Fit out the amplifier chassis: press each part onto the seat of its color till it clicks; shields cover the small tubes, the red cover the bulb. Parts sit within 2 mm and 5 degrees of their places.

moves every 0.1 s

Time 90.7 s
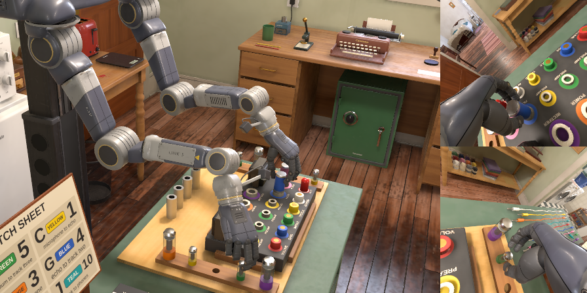C527 R524711511500600501540501408027t515525624i524568625m506568625r490541566l479539560e447671566 L555702596500600500413500548028t515475625i525432625m506432625r490457556l478458551e480673657

R504520499t500504500i500496500m500496500 L502496499t500503500i500496500m500496500
R504514499i500496500m500496500 L503488499t500504500m500498500r500501502l500501501
R503509499t500503500i500496500m500496500 L505480502t500502500i499500500r500503503
Rt500503500i500496500m500496500 L510478507500499501500i499501500r500502506l501502505
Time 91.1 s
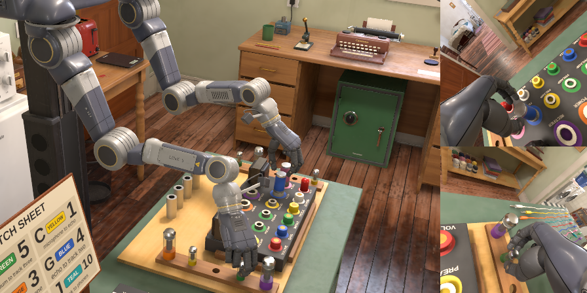C527 R524715511500600501540501408019t515529624i524563625m506563625r490541566l479539560e446672566 L555694597500600500412500548034t514478625i524429625m506429625r490459558l478459552e482672656

R503504499t500503500i500496500m500496500 L521486517500497500500m501500500l501501503
Rt500503500i500496500m500495500 L533496528500496500500r500500503l501502504
R504497499t500499500i500495500m500498500 L539506533500496501500i500499500r500500502l501501503
R504489499t500504499i499498499m500499499r500500499 L541513535500497500500r500500502
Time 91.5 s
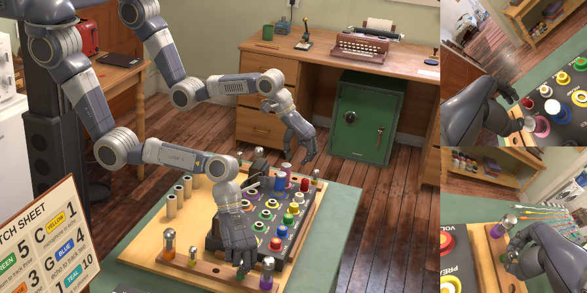C527 R524713511500600501540501408016t515528625i524559626m506560626r490541566l479539560e447672566 L569692610499600500410500543034t514478625i524429625m507429625r490460563l479461557e487669658

R504478500499499500500t501511497i499497498m500497498r500500497l500500498 L541519535500497500500r500500502
R503471502500497500500t501514496m500496498l501500497 L539521533500496500500r500500502l500500502
R506472511500492500500t501510498m500497499r500500497 L534523529500496499500r500500502
R509476521500487500500i499495499m500496498r500500497l501501497 L529524523500497499500
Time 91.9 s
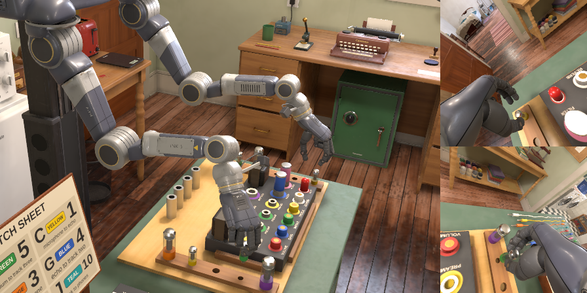C527 R525701515500600500548500412014t515531624i524561625m506560625r490541563l479539557e447671566 L584701624500600500408500538034t514478625i524429625m507429625r490460565l479462559e494665661

R512483531500485501500m500495498r500500497 L520520513500498500500
R514489537500484501500r500500497l500500498 L512516506
R515494540500483500500t501510497r500500497l500500498 L507510501500499499500
R515497540501483500500l500500498
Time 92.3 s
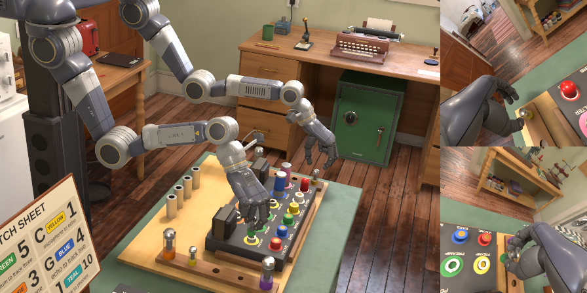C527 R531695532500600499568500427014t515531624i524560625m506560625r490540559l479540554e446673569 L587706627500600499407500537034t514478625i524429625m507429625r490460566l479462559e496664662

R515501540501483500500r500501497l500501498
R515504540500484500500i499494498m500494498l500501498
R514508536500485500500t501511497
R512511529500487500500r499501499l500501499
